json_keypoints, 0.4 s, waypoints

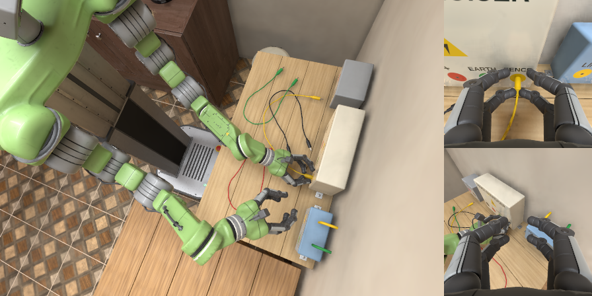R 636 -147 1115, 58 58 -57, 71 -71 0, 31, tips 18 -24 147, 18 24 146, -18 24 146, -18 -24 146. L 677 -6 917, 87 0 -50, -1 -100 -1, 26, tips 18 21 146, 18 -21 146, -18 -10 141, -18 9 141. Base. Camera 629 -198 1847, -28 20 -94, 92 34 -20
{"right": {"points": [566.3, -216.1, 1183.8, 617.8, -128.4, 1115.1, 654.2, -164.8, 1115.2], "thumb": [18.4, -23.6, 146.6], "index": [18.4, 23.9, 146.3], "middle": [-18.4, 23.9, 146.2], "ring": [-18.4, -23.9, 146.3]}, "left": {"points": [573.4, -5.4, 977.6, 677.1, -28.7, 917.2, 677.4, 17.6, 917.7], "thumb": [18.3, 21.3, 146.2], "index": [18.4, -21.1, 146.0], "middle": [-18.4, -9.9, 140.9], "ring": [-18.4, 9.4, 140.7]}, "base": [0.0, 0.0, 0.000]}

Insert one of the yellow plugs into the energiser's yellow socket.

{"right": {"points": [572.1, -216.0, 1180.3, 623.3, -128.2, 1111.5, 660.2, -165.0, 1111.7], "thumb": [18.4, -24.2, 146.8], "index": [18.4, 24.2, 146.3], "middle": [-18.4, 24.2, 146.3], "ring": [-18.4, -24.3, 146.3]}, "left": {"points": [577.6, -5.6, 974.8, 681.2, -28.9, 914.3, 681.5, 17.5, 914.8], "thumb": [18.3, 21.6, 147.1], "index": [18.4, -22.0, 147.1], "middle": [-18.4, 7.5, 133.1], "ring": [-18.4, -7.6, 133.0]}, "base": [0.9, 0.0, 0.000]}
